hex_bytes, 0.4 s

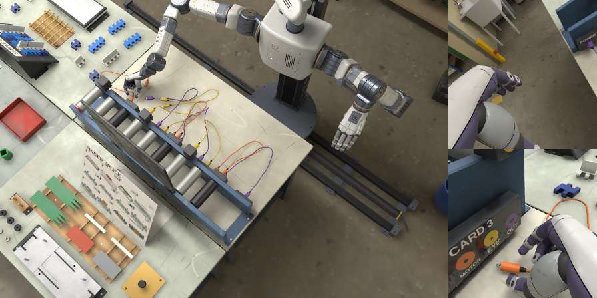R -518 1844 1055, -20 79 -57, -94 0 34, 19, tips 15 23 125, 15 70 125, 6 43 75, -10 40 66, -21 39 59. L 392 1463 657, 0 100 0, 52 0 85, 96, tips 15 12 123, 21 -106 124, 4 -106 125, -13 -107 122, -28 -104 102. Base. Camera 1880, -3 93 38, 100 3 0

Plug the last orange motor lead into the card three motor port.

7E882289685A7FB78ACEC800800800800800800800800800800800800800800800800800800800800800000800800800800800800800800800800800800800800800800800800
